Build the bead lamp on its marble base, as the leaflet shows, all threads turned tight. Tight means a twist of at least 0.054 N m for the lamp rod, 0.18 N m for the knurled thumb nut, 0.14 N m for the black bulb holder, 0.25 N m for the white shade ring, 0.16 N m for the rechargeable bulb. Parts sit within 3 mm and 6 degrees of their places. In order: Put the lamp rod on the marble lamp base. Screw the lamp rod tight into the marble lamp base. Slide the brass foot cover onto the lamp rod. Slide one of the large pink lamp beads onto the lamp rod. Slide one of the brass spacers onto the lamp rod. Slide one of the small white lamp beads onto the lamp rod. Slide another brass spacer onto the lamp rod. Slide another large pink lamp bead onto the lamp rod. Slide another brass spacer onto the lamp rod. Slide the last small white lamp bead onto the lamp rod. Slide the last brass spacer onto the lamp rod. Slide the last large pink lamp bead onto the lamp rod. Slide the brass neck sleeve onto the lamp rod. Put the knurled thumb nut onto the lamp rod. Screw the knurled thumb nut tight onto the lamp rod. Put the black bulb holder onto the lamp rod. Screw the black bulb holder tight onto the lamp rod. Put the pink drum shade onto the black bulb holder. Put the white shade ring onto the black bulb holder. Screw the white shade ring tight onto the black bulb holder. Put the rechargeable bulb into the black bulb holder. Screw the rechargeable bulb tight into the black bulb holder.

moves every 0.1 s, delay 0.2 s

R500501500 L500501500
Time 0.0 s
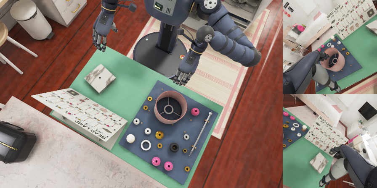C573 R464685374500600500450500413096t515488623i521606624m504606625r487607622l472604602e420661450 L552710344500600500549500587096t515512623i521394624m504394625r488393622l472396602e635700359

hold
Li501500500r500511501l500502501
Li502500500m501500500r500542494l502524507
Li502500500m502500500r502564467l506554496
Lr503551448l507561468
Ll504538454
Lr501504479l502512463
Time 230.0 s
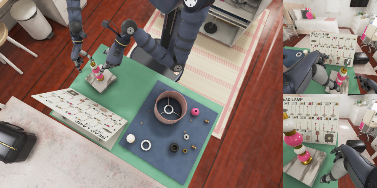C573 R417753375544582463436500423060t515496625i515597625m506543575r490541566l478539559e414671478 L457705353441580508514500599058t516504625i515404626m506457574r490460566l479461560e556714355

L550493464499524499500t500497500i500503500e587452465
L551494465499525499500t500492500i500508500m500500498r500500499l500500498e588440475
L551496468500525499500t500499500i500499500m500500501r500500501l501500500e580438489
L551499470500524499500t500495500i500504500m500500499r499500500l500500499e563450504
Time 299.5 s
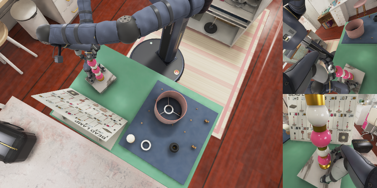C573 R435760360545581463436500423059t516497624i515598625m506543575r490541566l478539559e424687468 L438695358500600500404500472026t517475625i524433625m506435625r490458556l478458551e489637351

L499502497500445500500
L499502497501443500500t499500500m500499500r500502503l500501501e535496460
L499502497501443500500r500502506l501502505
L499502498501443500500l501502505e548491460
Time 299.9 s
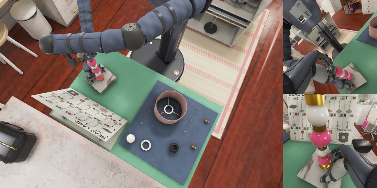C573 R435760360545581463436500423059t516497625i515598625m506543575r490541566l478539559e424687468 L438696357500600499435499424030t517476625i524431625m506431625r490458556l478458551e495638342

Ri499497501 L499502498501443501500i500499500
Rt491512501 L499501498500443501500r500500502l500500502e547481472
Rt491512500 L499501498501445501500r500500502l500500502
L499502499501447501500r500500502e533466490
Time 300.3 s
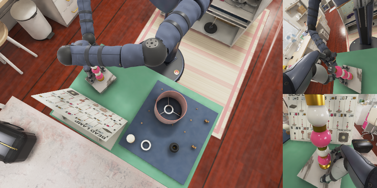C573 R435760360545581463436500423059t516497625i515598625m506543575r490541566l478539559e424687468 L438696357501600499513499401031t516476625i524431625m506431625r490460562l479461556e513635326

Rt491511500 L499502499501453501500r500500502l500500502
L498502499500459501500t499500499r500500502e506448513
L498502499500464500500r500500502l500500502
Ri498497500 L498502499500473500500l501500501
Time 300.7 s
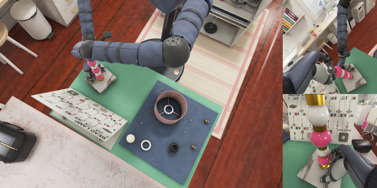C573 R435760360545581463436500423059t516497624i515597626m506543575r490541566l478539559e424687469 L438696357500600500578499437031t516476625i524430625m506431625r490460564l478461558e527622321

L499502499500482500500
L499503497500486500500e488469527
L499502497500486500500e493481517
Ri499497500 L499502498501486500500e497491509
